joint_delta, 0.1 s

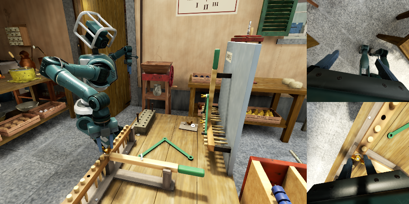R joints 66 135 -93 94 -74 69 33, 53 -672 145, 0 0 -100, 97 23 0, 35. L joints 92 74 -66 133 110 -109 63, 298 280 278, 0 0 -100, 0 -100 0, 110. Torso joints 337. Base. Camera 93 -1266 571, 26 89 -37, 96 -28 -1

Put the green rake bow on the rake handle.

R488509532503510523488500 L500501500500500500499500 B500500500
